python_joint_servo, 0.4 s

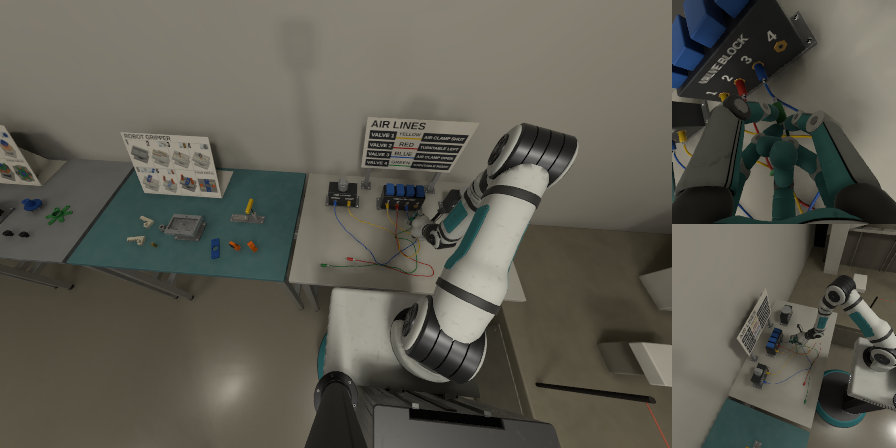R joints 23 53 125 143 41 12, 561 -108 72, 67 14 -73, -74 1 -67, 27, tips 0 -23 144, 10 1 145, -10 -14 110, 13 -19 86, -10 -2 144. Torso joints 889. Base. Camera 10 192 940, 51 4 -86, 9 -100 0
arm.servo_j([0.407, 0.921, 2.176, 2.500, 0.718, 0.201])
arm.gripper.move(0.027)
arm.move_thumb(0.000, -0.023, 0.144)
arm.move_index(0.010, 0.001, 0.145)
arm.move_middle(-0.010, -0.014, 0.110)
arm.move_ring(0.013, -0.019, 0.086)
arm.move_little(-0.010, -0.002, 0.144)
torso.move(0.889)
base.move(0.000, 0.000, 0.000)

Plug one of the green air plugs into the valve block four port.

arm.servo_j([0.417, 0.999, 2.039, 2.574, 0.712, 0.205])
arm.gripper.move(0.029)
arm.move_index(-0.004, 0.001, 0.136)
arm.move_middle(-0.013, -0.018, 0.101)
arm.move_ring(0.012, -0.017, 0.094)
arm.move_little(0.004, 0.001, 0.136)
